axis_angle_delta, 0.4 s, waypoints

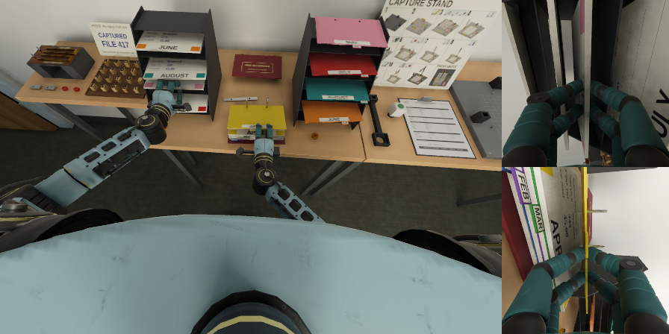R 499 -16 73, 98 4 -17, 17 0 99, 0, tips 19 -5 130, 19 7 130, -19 7 130, -19 -5 130. L 609 315 139, 98 2 -21, -21 0 -98, 0, tips 18 8 130, 19 -9 131, -19 -8 130, -19 8 131. Base. Head 4 67. Camera 111 5 614, 39 2 -92, 6 -100 0

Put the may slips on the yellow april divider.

right position: 0.0 -0.1 -0.2; rotation: -0.09 1.00 0.00 5.2; gripper: 0.3; thumb: 0.0 -0.5 0.0; index: 0.0 0.5 0.1; middle: 0.0 0.5 0.0; ring: 0.0 -0.5 0.1
left position: -0.1 0.0 0.0; rotation: 0.47 0.87 -0.16 0.2; gripper: 0.0; thumb: 0.0 -1.5 -0.8; index: 0.0 2.5 -1.5; middle: 0.0 2.3 -1.4; ring: 0.0 -2.5 -1.5
